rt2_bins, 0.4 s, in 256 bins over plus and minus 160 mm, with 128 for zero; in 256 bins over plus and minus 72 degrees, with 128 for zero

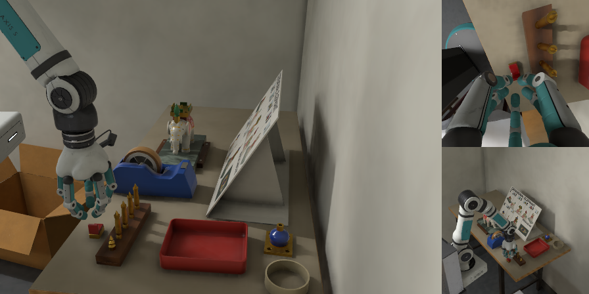R 395 -79 77, 1 0 -100, 19 -98 0, 26, tips 0 -21 147, 19 -6 146, 12 17 146, -13 17 147, -20 -7 146. Camera 623 -812 547, 6 91 -41, 100 -6 1

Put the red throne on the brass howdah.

0 128 126 113 128 129 129 213 128 128 128 128 128 128 128 128 128 128 128 128 128 128 128
